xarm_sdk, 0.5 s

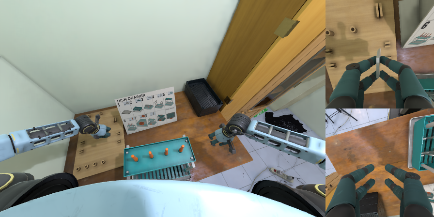R 334 -297 210, 0 0 -100, -9 100 0, 22, tips 19 -19 131, 19 19 131, -19 19 131, -19 -19 131. L 381 388 145, 17 2 -98, 18 -98 1, 0, tips 19 5 129, 19 -8 130, -19 -4 130, -19 4 129. Base. Camera 127 7 829, 56 1 -82, 3 -100 0
right.set_servo_cartesian([333.5, -297.0, 209.6, -179.8, 0.1, -175.0])
right.set_gripper_position(166)
right.move_thumb(18.6, -19.0, 131.1)
right.move_index(18.6, 18.9, 130.9)
right.move_middle(-18.6, 19.2, 130.9)
right.move_ring(-18.6, -18.9, 130.8)
left.set_servo_cartesian([381.2, 387.6, 144.7, 179.5, -10.0, 10.5])
left.set_gripper_position(0)
left.move_thumb(18.8, 5.3, 129.4)
left.move_index(18.6, -7.5, 130.2)
left.move_middle(-18.6, -4.5, 129.7)
left.move_ring(-18.6, 4.4, 129.5)
base.move(0.0, 0.0, 0.0)

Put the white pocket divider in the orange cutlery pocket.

right.set_servo_cartesian([333.5, -298.1, 209.2, -179.9, 0.1, -175.0])
right.set_gripper_position(167)
right.move_thumb(18.6, -19.0, 130.3)
right.move_index(18.6, 19.6, 130.9)
right.move_middle(-18.6, 19.4, 130.9)
right.move_ring(-18.6, -19.7, 130.8)
left.set_servo_cartesian([380.8, 386.5, 145.3, 179.7, -10.0, 10.4])
left.move_thumb(18.7, -24.8, 107.3)
left.move_index(18.6, 36.4, 88.5)
left.move_middle(-18.6, 36.4, 89.8)
left.move_ring(-18.6, -36.1, 89.2)
base.move(-79.6, -100.7, 7.8)
